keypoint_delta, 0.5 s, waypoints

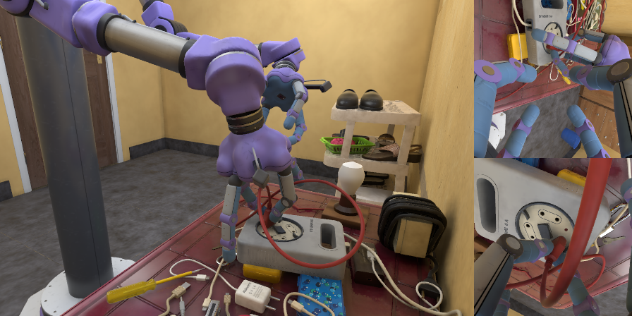R 62 262 504, 25 95 17, -73 7 68, 6, tips 0 -13 177, 115 0 177, -1 12 178, -116 0 177. L 91 136 669, -18 65 -74, 55 -55 -63, 65, tips 0 42 179, 43 0 179, 0 -42 179, -43 0 178. Camera 893, 0 29 96, 100 -1 0

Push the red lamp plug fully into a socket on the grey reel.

R495512502494500504502500496t500536470i501500500m501449448r500500500 L500501500497503503502497497t500500500i500500500m500500500r500500500
